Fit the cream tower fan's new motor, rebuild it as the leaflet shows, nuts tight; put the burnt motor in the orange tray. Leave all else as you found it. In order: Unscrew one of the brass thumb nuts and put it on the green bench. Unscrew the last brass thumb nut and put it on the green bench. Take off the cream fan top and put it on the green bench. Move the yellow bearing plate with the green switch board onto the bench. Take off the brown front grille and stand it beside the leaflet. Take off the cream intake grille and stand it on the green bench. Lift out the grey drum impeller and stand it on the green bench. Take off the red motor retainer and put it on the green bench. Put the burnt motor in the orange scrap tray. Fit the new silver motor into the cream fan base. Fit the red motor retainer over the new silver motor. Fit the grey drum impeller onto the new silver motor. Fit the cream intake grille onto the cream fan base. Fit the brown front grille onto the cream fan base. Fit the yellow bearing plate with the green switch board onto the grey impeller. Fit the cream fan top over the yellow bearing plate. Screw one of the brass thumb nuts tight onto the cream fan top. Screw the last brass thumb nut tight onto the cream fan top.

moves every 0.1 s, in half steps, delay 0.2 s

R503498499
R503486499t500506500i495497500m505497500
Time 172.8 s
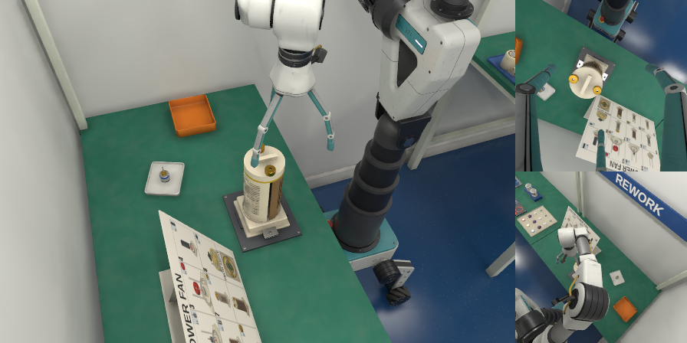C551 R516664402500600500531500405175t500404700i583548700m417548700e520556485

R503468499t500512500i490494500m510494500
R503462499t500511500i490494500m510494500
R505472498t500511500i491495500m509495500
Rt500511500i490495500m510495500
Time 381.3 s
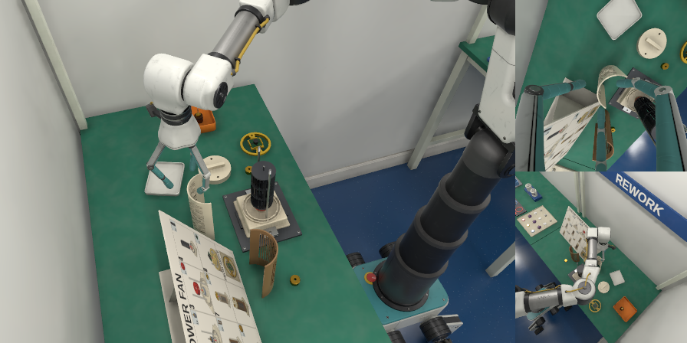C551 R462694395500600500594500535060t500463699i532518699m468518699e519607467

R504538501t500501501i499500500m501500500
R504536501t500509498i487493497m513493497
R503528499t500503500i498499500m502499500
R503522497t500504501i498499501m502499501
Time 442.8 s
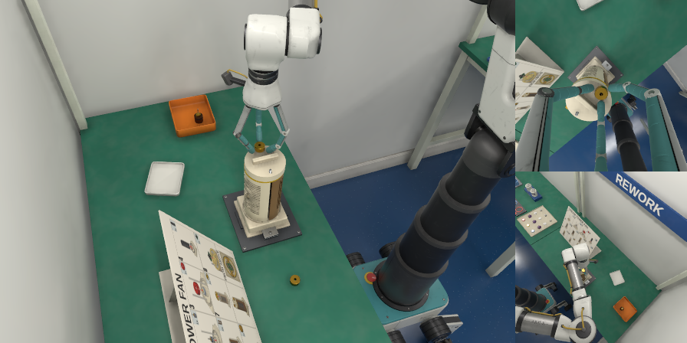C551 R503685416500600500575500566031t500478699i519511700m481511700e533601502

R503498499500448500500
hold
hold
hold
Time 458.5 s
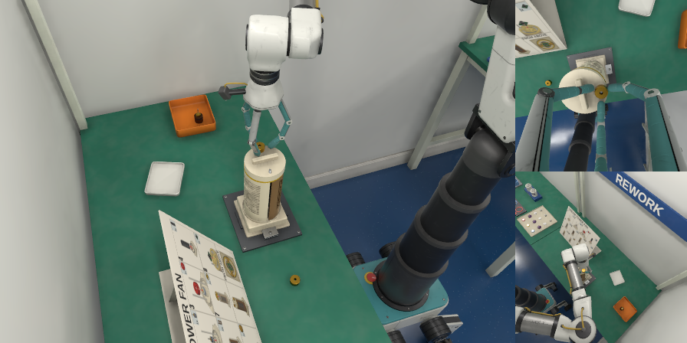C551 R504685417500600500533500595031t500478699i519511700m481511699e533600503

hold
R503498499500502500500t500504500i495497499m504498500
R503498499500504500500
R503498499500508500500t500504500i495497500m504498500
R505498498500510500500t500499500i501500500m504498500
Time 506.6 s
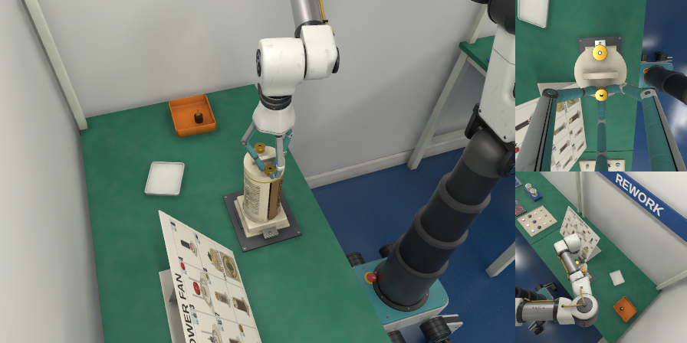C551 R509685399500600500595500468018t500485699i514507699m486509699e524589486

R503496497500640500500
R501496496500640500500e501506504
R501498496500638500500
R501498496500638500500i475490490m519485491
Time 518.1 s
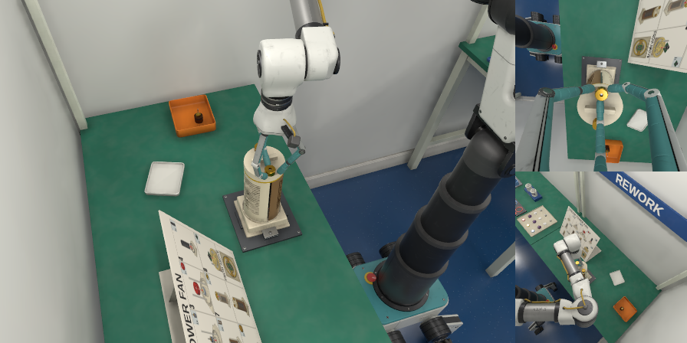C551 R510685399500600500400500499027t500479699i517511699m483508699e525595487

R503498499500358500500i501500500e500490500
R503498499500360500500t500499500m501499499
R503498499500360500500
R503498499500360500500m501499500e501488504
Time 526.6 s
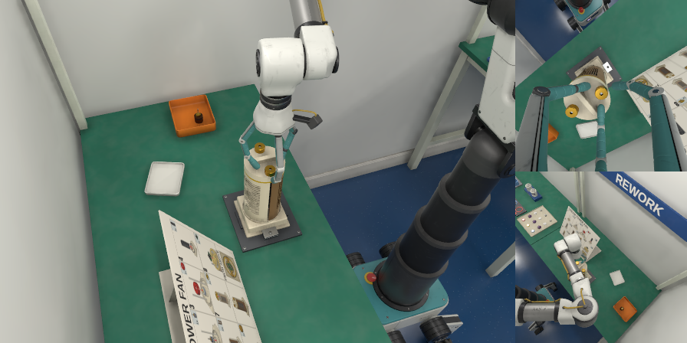C551 R509683399500600500429500429046t500471699i525515700m474515700e525592487

R563442520e517470536
R589452531e523472544
R608460535
R610466536
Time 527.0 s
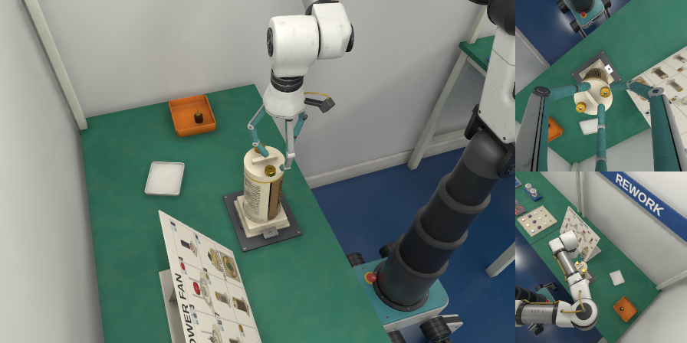C551 R518674402500600500429500429046t500471699i525515700m475515699e527587492

R592472528
R565480520e515528529
R537488511e509538516
hold
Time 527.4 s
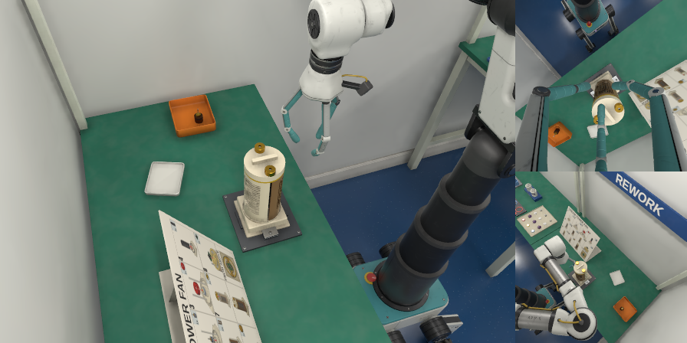C551 R533669407499600500429499429046t500471699i525515700m475515699e530586498

hold
hold
R503498497
hold
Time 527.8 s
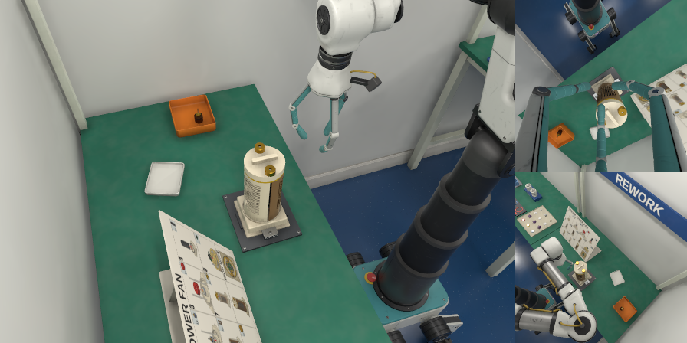C551 R535668408500600500429500429046t500471699i525515700m475515699e530590499

hold
hold
hold
hold
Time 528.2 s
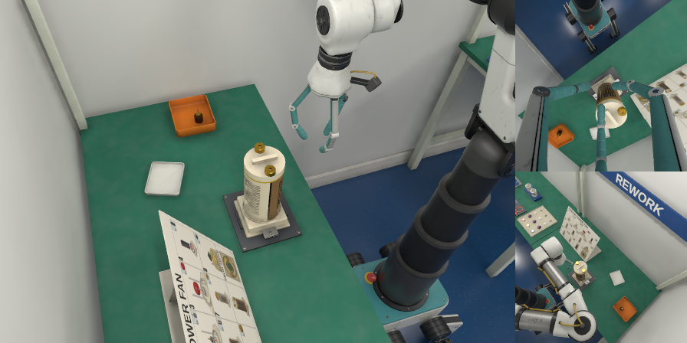C551 R535668408500600500429500429046t500471699i525515700m475515699e530590499

hold
hold
hold
hold
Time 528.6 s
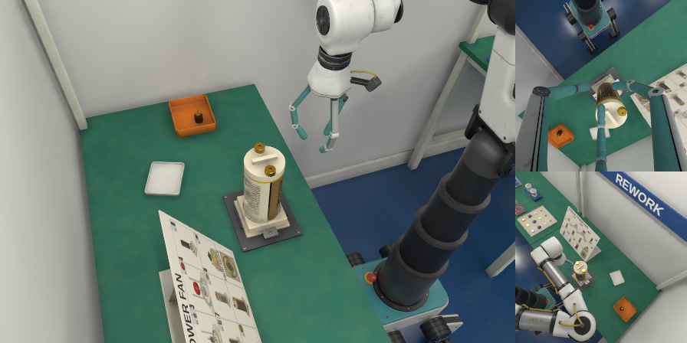C551 R535668408500600500429500429046t500471699i525515700m475515699e530590499

done
